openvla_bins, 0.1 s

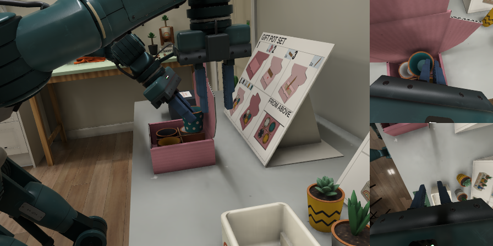R 52 -34 511, 10 93 35, 98 -15 9, 30. L 14 -18 735, 67 70 24, -20 48 -85, 9. Base. Camera 363, -10 -93 -35

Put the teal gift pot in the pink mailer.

128 128 128 128 128 128 70 128 131 128 128 129 128 0 128 128 128
